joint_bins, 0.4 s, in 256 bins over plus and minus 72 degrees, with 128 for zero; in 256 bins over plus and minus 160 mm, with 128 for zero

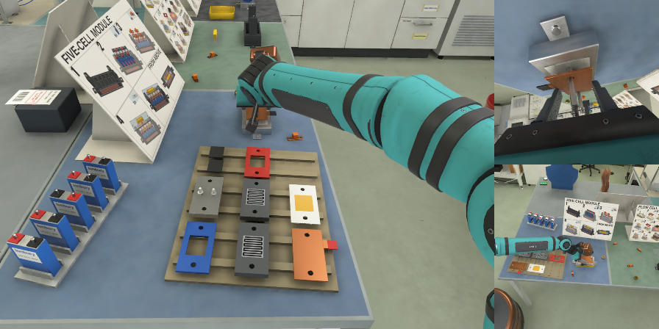R joints 72 17 91 -33 33 46, 276 -874 52, -8 -71 -70, 99 -11 0, 58. Base. Camera 424 -61 541, -12 -75 -65, -99 14 2

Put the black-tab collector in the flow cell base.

128 128 129 127 127 129 107 128 128 128
